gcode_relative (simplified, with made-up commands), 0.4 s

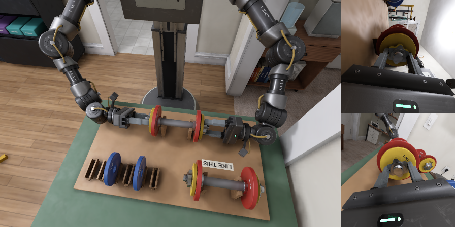R 572 20 907, 0 100 0, 76 0 64, 50. L 573 250 907, 1 -100 1, -20 1 98, 50. Camera 921 171 1500, -55 -9 -83, -15 99 -1

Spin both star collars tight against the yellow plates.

T1 G91 G1 X0.2 Y0.7 Z0.1 A-0.3 B40.7 C0.0 S37.8
T2 G91 G1 X-0.1 Y-0.7 Z-0.8 A0.6 B-43.5 C-0.3 S37.7
